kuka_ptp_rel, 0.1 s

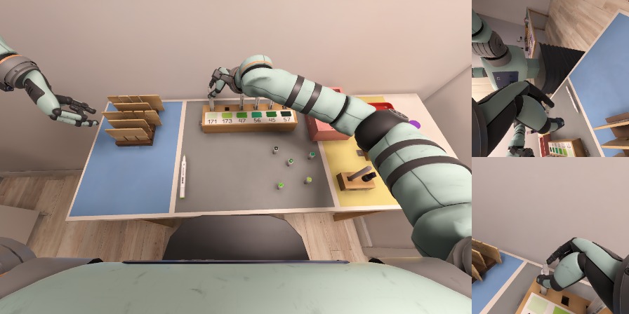R joints 65 28 -56 92 54 -60 103, 554 80 138, -3 65 -76, 100 4 -1, 15, tips 13 21 104, 13 59 105, 6 37 57. L joints 108 92 -122 93 -54 101 -17, 401 351 205, 25 -50 -83, 89 46 -1, 15, tips 13 -20 104, 12 -59 105, 6 -36 62. Torso joints 248. Base. Head 0 57. Camera 123 2 552, 43 0 -90, 0 -100 0

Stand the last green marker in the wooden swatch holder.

R: PTP_REL {A1 0.07, A2 0.12, A3 0.12, A4 0.27, A5 0.20, A6 -0.30, A7 0.14}
R: GRIP(15.7)
R: SET_middle({middle_x 0.0, middle_y -0.1, middle_z 1.1})
L: GRIP(14.3)
